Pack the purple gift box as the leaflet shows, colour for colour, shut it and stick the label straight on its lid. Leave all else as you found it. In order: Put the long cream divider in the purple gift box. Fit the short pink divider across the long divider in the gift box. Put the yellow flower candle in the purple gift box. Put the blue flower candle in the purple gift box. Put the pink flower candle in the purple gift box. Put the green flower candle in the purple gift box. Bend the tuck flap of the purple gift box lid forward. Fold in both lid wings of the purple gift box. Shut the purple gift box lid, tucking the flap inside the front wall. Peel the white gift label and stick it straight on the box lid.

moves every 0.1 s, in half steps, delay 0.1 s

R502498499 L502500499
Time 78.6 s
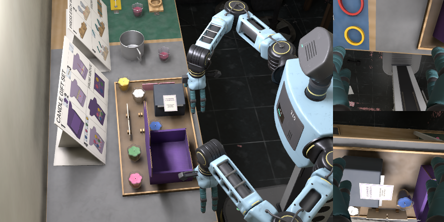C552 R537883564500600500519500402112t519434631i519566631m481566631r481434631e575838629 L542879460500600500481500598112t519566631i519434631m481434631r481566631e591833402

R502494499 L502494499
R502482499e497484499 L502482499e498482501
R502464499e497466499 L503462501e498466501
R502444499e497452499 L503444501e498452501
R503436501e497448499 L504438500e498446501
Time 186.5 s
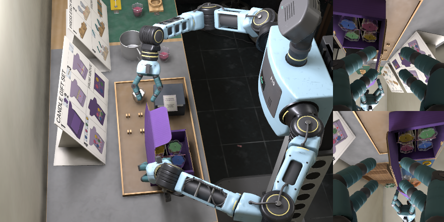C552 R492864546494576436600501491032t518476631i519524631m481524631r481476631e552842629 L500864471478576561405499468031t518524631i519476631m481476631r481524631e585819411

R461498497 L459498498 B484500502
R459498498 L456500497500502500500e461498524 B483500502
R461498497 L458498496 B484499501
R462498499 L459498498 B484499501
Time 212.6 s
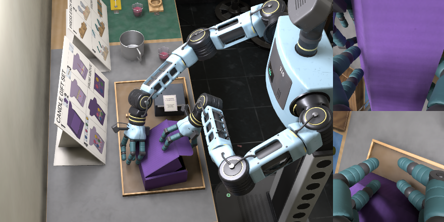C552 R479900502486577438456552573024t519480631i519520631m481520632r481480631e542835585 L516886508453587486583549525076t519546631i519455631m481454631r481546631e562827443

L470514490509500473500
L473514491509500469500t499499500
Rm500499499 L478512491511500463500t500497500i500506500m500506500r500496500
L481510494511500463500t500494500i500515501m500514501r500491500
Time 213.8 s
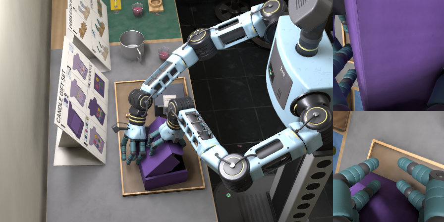C552 R479900502486577437456552573024t519480631i519520631m481520631r481480631e542835585 L509887507478597494593523528083t518545631i519446630m481445630r481544631e561826445

L509508500499500498500t500495500i500516502m500516502r500493500
L512504501496500506500t500494500i500518502m500518502r500490500
L517498503494500519500i500519502m500519502e501494493
Rm500501500 L525492505492500524500t500498500i500516501m500516501r500497500
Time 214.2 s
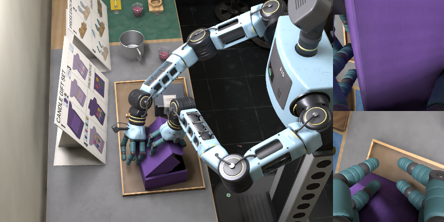C552 R479900502486577438456552573024t519480631i519520631m481520631r481480631e542835585 L510887507473596492592528527076t518542631i519449631m481448631r481539631e561826444

L534484510493500521500t500501500i500511501m500511501r500502500
L541478511496500513500t500502500i500504500m500504500r500504500
L542472513499500503500t500503500i500499500m500499500r500505500
L542470513501500493500t500503500r500504500
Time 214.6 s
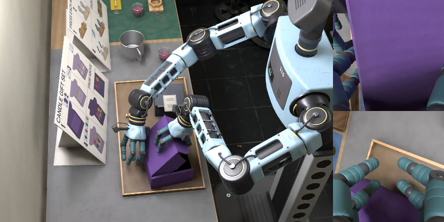C552 R479900502486577438456552573024t519480631i519520631m481521631r481480631e542835586 L515884508463592489589538526072t518543631i519455631m481455631r481542631e561825442

L538466513504500482500t500503500i500499500m500499500r500503500
L534464510508500471500r500503500
Rm500499500 L527464509511500463500i500501500r500502500
L521466505512500461500
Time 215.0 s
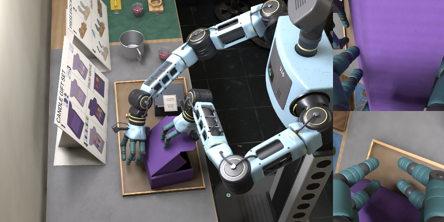C552 R479900502486577437456552573024t519480631i519520631m481521631r481480631e542835585 L521879510476597493593525528076t518546631i519453631m481453631r481545631e561824442

L515468504513500458500m500501500
L511470504513500458500t500499500i500503500m500503500r500499500
L505474502513500458500t500498500i500504500m500504500r500498500
L500478500513500458500t500497500i500506500m500505500r500496500
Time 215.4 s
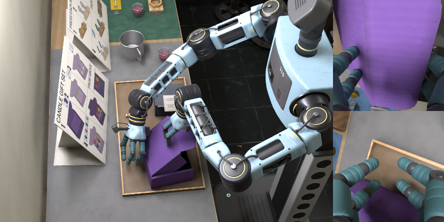C552 R479900502486577438456552573024t519480631i519520631m481520631r481480631e542835585 L523874510499600500596501528076t518546631i519453631m481453631r481545631e560823444

L497482499513500458500t500498500i500505500r500497500
L496482500513500458500t500499500i500503500m500503500r500499500
R503498501 L496486500513500462500
L497488499509500469500i500502500m500502500
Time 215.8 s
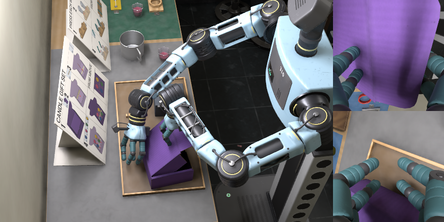C552 R479900502486577438456552573024t519480631i519520631m481520631r481480631e542835585 L522871510522597507593477528075t518545631i519454631m481453631r481544631e558823447

L499492498506500481500t500501500r500501500
Lm500501500
Li500502500
Li500501500
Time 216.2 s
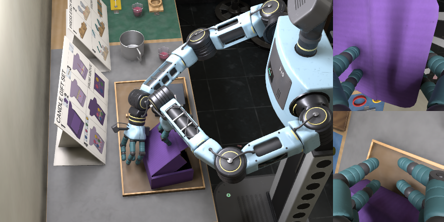C552 R479900502486577437456552573024t519480631i519520631m481520631r481480631e542835585 L522870510530595509591469527076t518546631i519454631m481453631r481545631e558823449

L503500501
hold
R505498502 L505498502
R513498503 L510494502
R518498504 L515488504498500501500e498490496
R523498506500502500500 L520486504t500499500i500502500
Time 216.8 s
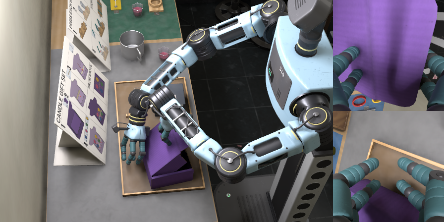C552 R480900502486577438456552573024t519480631i519520631m481520631r481480631e542835587 L522869510530595509591469527077t518546631i519453631m481453631r481546631e558823449

R526498507 L517488503498502501500
R526498507 L512492501t501500500i500501500
R521498505 Lt500501500
hold
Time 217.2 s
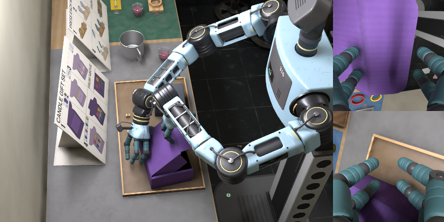C552 R483900503485577438457552574024t519480631i519520631m481520631r481480631e542836591 L525868511529595508591470526076t519546631i519454631m481453631r481546631e558822448

Li500501501m500501501
hold
hold
L500496500503500492500m500501500
Rm500501500 L497494499505500484500
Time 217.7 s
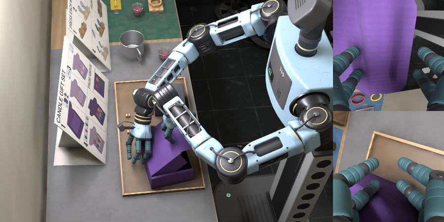C552 R484900504486577438457552574024t519480631i519520631m481520631r481480631e542836592 L525868511530595508591469526077t518546631i519454631m481453631r481546631e558822448

L492494497510500475500e489492523
L489498496510500470500
L484510495507498479500e488488526
L481522494503498492500
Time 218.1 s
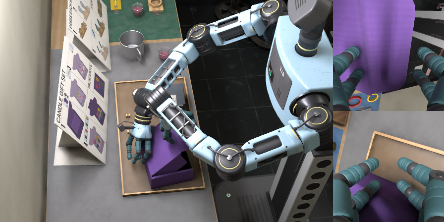C552 R484900503486577438457552574024t519480631i519520631m481520631r481480631e542836592 L523867510542590512586456525076t518547631i519454632m481454631r481546631e556821452

L487528496496500511500i500500499
L495528498493500526500r500501500
L502528499488500535500m500499500
L506528499488500539500i500499500
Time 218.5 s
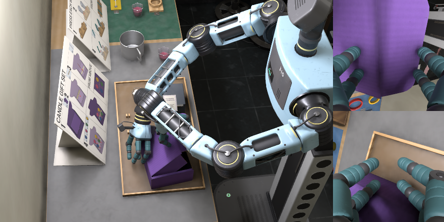C552 R484900504486577438457552574024t519480631i519520631m481520631r481480631e542836592 L521871510537592511588461526076t518547631i519455631m481454631r481546631e556821450

L502530499487500542500t500499500
L497534499489500541500t500499500
Rm500499500 L492538497491500536500r500499500
L487540497494500528500
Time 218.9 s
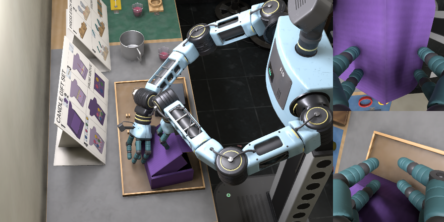C552 R484900503486577438457552574024t519480631i519520631m481521631r481480631e542836592 L520877509515599504595484528077t518547631i519454631m481454631r481547631e558822446

L484540495496500518500
L479538493
L479536493m500501500r500498500
L480530492500500500500t500498500
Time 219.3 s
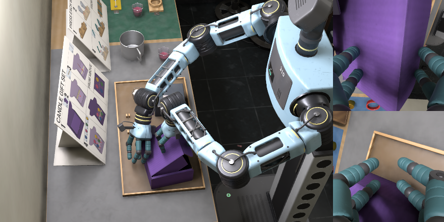C552 R484900504486577438457552574024t519480631i519520631m481520631r481480631e542836592 L517883508506600502596494528078t518547631i519454631m481453631r481548631e559823446

L487520496r500497500
L494512496t500497500i500501500
L499506498
Lt500496501r500496501
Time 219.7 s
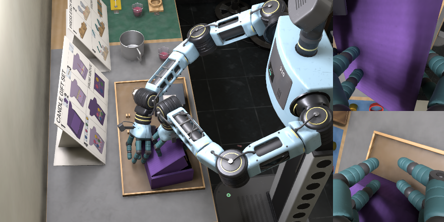C552 R484900504486577438457552574024t519480631i519520631m481520631r481480631e542836592 L514886508505600502596494528078t518547631i519454631m481454631r481547631e559824447

hold
hold
Lr500496500
Rm500501500 Lt500497500
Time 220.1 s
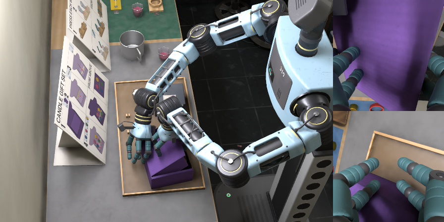C552 R484900504486577438457552574024t519480631i519520631m481520631r481480631e542836592 L514886508505600502596495528076t518546631i519454631m481454631r481546631e559824447

R503498501 L502504499500500500500i500500501
L504510500498500505500
L510516502497500513500
L514524502495500521500
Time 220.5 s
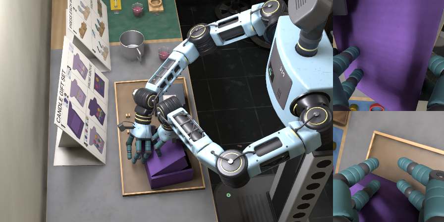C552 R484900504486577438457552574024t519480631i519520631m481520631r481480631e542836592 L514887508503600501596497528076t518546631i519454631m481454631r481546631e559825446

L518526504492500524500i500501500
L525524505492500524500m500501501
L529518508495500521500r500498500
L531510509497500513500i500503500
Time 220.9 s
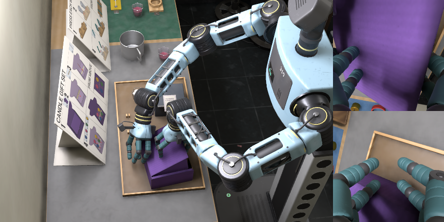C552 R484900504486577438457552574024t519480631i519520631m481520631r481480631e542836592 L517891508489599497595511528078t519545631i519452631m481452631r481545631e561826444

R503498501500502500500 L529504508
Rm500499500 Li500506501m500506501
L515502504500500500500i500507501m500508501
L510502502r500501500
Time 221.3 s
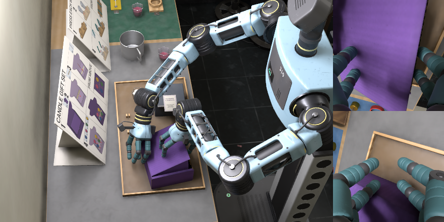C552 R484900504485577438457552574024t519480631i519520631m481520631r481480631e542836592 L520891509484599496595516527078t518545631i519451631m481450631r481545631e562827443

Lt501500500i500507501m500509500
Lt500502500i500507500
Lm500508500
Li500507500
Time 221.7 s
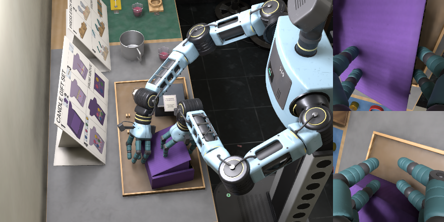C552 R484900504485577438457552574024t519480631i519520631m481520631r481480631e542836592 L520892509484599496595517527075t519545631i519453631m481453631r481545631e562827443

Lm500507500
Lm500506500
R502494499 L505500502500500496500
R499484498 L505502502504500489500i500504500m500505500
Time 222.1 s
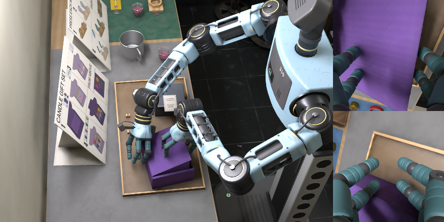C552 R484900504485577438457552574024t519480631i519520631m481520631r481480631e542836592 L520892509484599496595516527074t519546631i519455631m481455631r481545631e562827443

R496468497502500499500t500497500i500503500m500503500r500497499 L508506503504500482500
R495452498506500499500 L508516503507502479500m500503500
R496444497514502497500m500503500r500498500 L510522502506502477500i500502500
R504446498527506496500r500499500 L508524503507500479500m500502500
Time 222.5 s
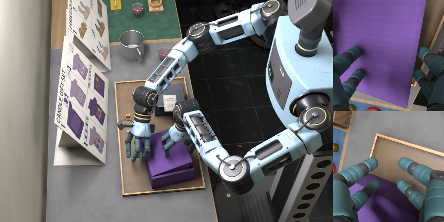C552 R483895503486578439458551575029t519477631i519522631m481522631r481478631e541832592 L521893510493600498596507527073t519546631i519456631m481456631r481545631e562828444

R511450499537508493500 L505518502506500481500i500501501
R513456500543510492500 L505512502i500500501m500501501
R514458502545510491500 L503502501
R515458499547510492500 L502488499m500500501
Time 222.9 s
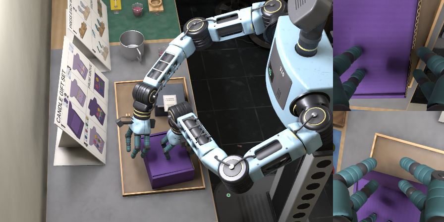C552 R484887503487589456463537585030t519477631i519523631m481523631r481477631e537823587 L522895510502600501596497527074t519546631i519456631m481456631r481545631e562829445

R514460502547510492500 L504472504502494495500t500491500i500510500m500511500r500491500
R515460499547510492500 L513446516511482490500t500489500r500488500
R516462501545510491500 L522434531521466485500t500489500i500510499m500511499r500488500
R516464501538508492500 L529438544532452479500t500488500i500511500m500512500r500488500
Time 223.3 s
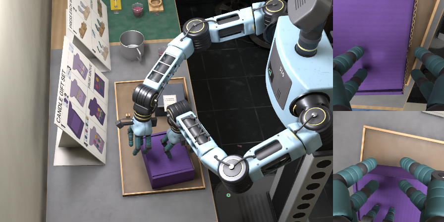C552 R486881504489598481469515594030t519477631i519523631m481523631r481477631e537816574 L523890511506600505595493532059t519537631i519463632m481464631r481538631e562828444

R513472500529506495500 L525456550537442475500t500488500i500512500m500512500r500488500
L516478555539438471500t500488500i500512500m500512500r500488500e518526491
R505492502508502498500 L506494557541436470500t500495500i500505500m500502500r500494500e520532495
L496504563543436470500t500495498i500507498m500507498r500493498
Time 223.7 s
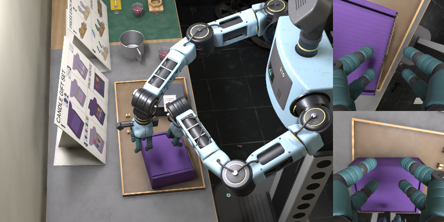C552 R488877504492600497473501596030t519477631i519523631m481523631r481477631e538813566 L527884520514595528578472556033t519524631i519475632m481476631r481525631e564832443

L488510566544436471500t500498500i500503500m500502500r500497500
L485512568542434472500t500496499i500506499m500507499r500494499
L482514572542434472500t500499501i500501501m500501501r500499501
L479516573542434472500t500498500i500503500m500503500r500497500
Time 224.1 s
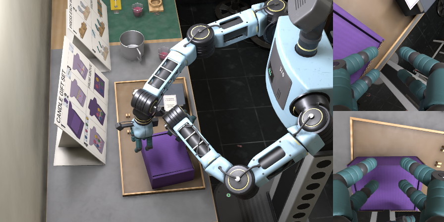C552 R488877504493600498473500596030t519477631i519523631m481523631r481477631e539813566 L525885531514583554547446570025t519521631i519480631m481480631r481520631e568839444

L476518577542436472500i500501500m500500501r500499500
L470522578540436473500t500497499i500505499m500504499r500496499
L469522576538442477500t500499500i500501500m500499500r500500501
L472520561530454483500m500499500r500500501
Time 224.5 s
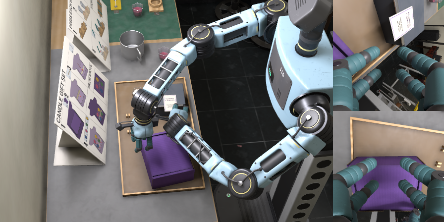C552 R488877504493600498473500596030t519477631i519523631m481523631r481477631e539813566 L520887544503566575511425566020t519519631i519482631m481482631r481518631e573848449

L479514544520470490500i500498500
L490508525511484495500
Li500499500
hold
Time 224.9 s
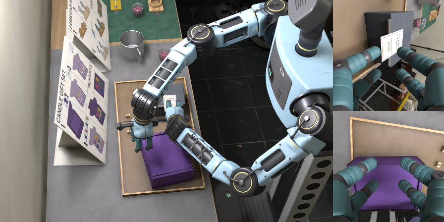C552 R488877504493600498473500596030t519477631i519523631m481523631r481477631e539813566 L516890551494558581495418557022t519519631i519481631m481481631r481519632e574851453

hold
L503498501r500500499
hold
hold
R502500504 L501498502
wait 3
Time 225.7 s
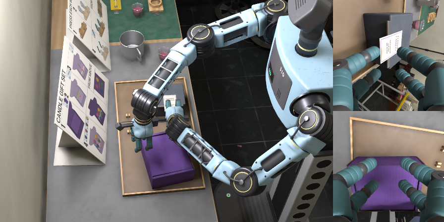C552 R488877504493600498473500596030t519477631i519523631m481523631r481477631e539813566 L516890551493557582495418557022t519519631i519481631m481481631r481519631e574851453

L503498501498512519500e494494496
L503498501496526538500
L503498501495544565500
L502498499492560587500
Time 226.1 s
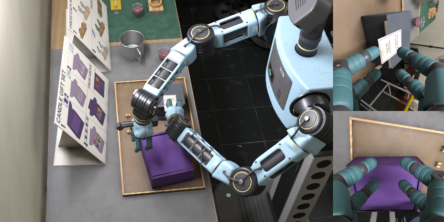C552 R488877504493600498473500596030t519477631i519523631m481523631r481477631e539813566 L516889551493557582516420558022t519519631i519481631m481481631r481519631e574851452

L503498501491570603500
L503498501492576609500
L501500502491578612500
L500500500491580612500
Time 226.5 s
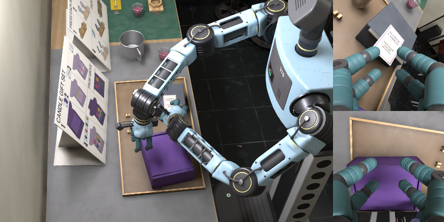C552 R488877504493600498473500596030t519477631i519523631m481523631r481477631e539813566 L516889551493557582577451541022t519519631i519481631m481481631r481519631e574851452

L501500502490580614500e494494501
L503498501490580614500
L503498501490580614500
L503500501489580613500
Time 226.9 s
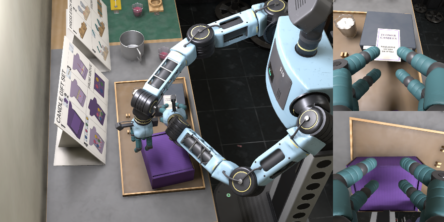C552 R488877504493600498473500596030t519477631i519523631m481523631r481477631e539813566 L516889551493557582599512500022t519519631i519481631m481481631r481519631e573850452

L503500501489580613500
L503500501489580613500
L503498501492580614500
L503498501491578612500
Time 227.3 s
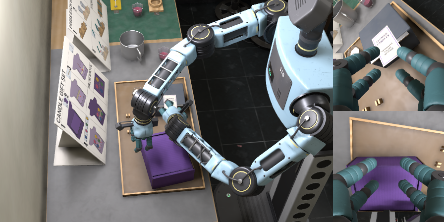C552 R488877504493600498473500596030t519477631i519523631m481523631r481477631e539813566 L516890551494557582564565459022t519519631i519481631m481481631r481519631e573850452

L503498501493568597500e494494501
L503498501493556580500
L502500499495536552500
hold
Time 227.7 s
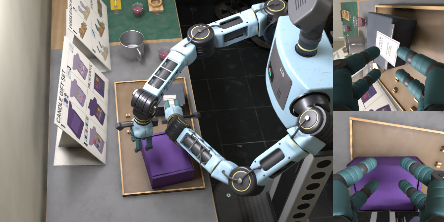C552 R488877504493600498473500596030t519477631i519523631m481523631r481477631e539813566 L516889551494557582510582444022t519519631i519481631m481481631r481519631e573849452

hold
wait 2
L501498502
L502502504
L502508508
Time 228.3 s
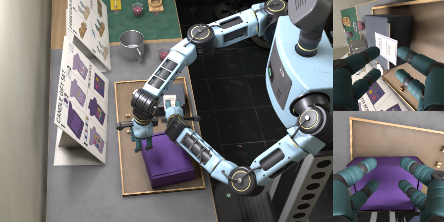C552 R488877504493600498473500596030t519477631i519523631m481523631r481477631e539813566 L516890551494557582505582443022t519519631i519481631m481481631r481519631e573849452

L501518515
L501524520
L501526524
L500524527
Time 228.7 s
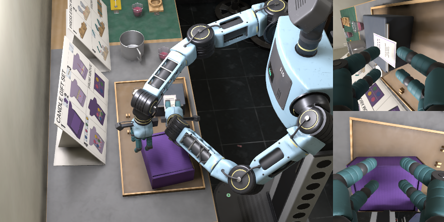C552 R488877504493600498473500596030t519477631i519523631m481523631r481477631e539813566 L516893553494557582505582443022t519519631i519481631m481481631r481519631e572850455

L500520527
L501518524
L502512517
hold
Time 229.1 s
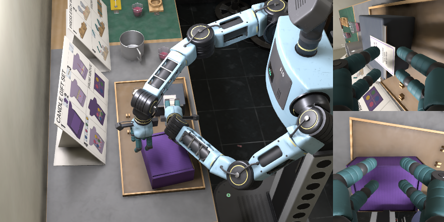C552 R488877504493600498473500596030t519477631i519523631m481523631r481477631e539813566 L515896557494557582505582443022t519519631i519481631m481481631r481519631e572851459

L502502504
L501500502
Lt500495500i500504500m500505500r500496500
hold
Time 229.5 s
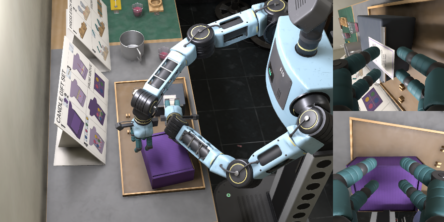C552 R488877504493600498473500596030t519477631i519523631m481523631r481477631e539813566 L515897558494557582505582443021t519518631i519481631m481481631r481518631e572851460

Lt500495500i500504500
Lt500495500i500504500m500505500r500496500
Lt500495500i500504500m500505500r500496500
Lt500495500i500504500m500505500r500496500
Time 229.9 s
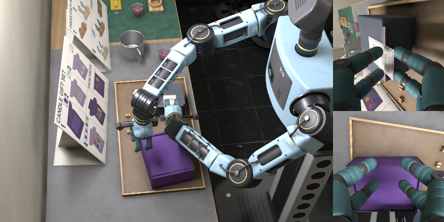C552 R488877504493600498473500596030t519477631i519523631m481523631r481477631e539813566 L515897558494557582505582443009t519511631i519486631m481487631r481514631e572851460

Lt500495500i500504500m500505500r500496500
Lt500495500i500504500m500505500r500496500
Lt500496500i500504500m500505500r500496500
Lt500497500i500504500m500504500r500496500
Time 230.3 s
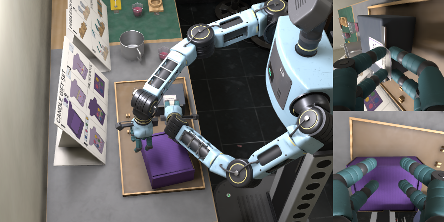C552 R488877504493600498473500596030t519477631i519523631m481523631r481477631e539813566 L515897558494557582505582443001t519506631i519490631m481492631r481509631e572851460

Li500499500m500500499r500496501
Lt500499499m500500499r500496500
Lt500496498i500506498m500507497r500496498
Lt500493496i500513494m500514494r500492495
